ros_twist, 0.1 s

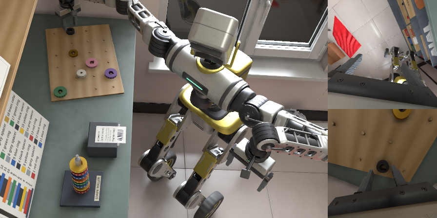R 85 -773 53, 0 0 -100, 100 -6 0, 48. L 260 338 285, 0 0 -100, 0 -100 0, 110. Base. Camera 917 488 1323, -50 -37 -78, -69 72 9

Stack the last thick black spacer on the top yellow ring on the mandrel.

right_twist: {linear: {x: 0.002, y: -0.001, z: -0.083}, angular: {x: 0.00, y: 0.00, z: 0.00}}
right_gripper: {position: 0.048}
left_twist: {linear: {x: 0.000, y: 0.000, z: 0.000}, angular: {x: 0.00, y: 0.00, z: 0.00}}
left_gripper: {position: 0.110}
cmd_vel: {linear: {x: 0.000, y: 0.000}, angular: {z: 0.00}}
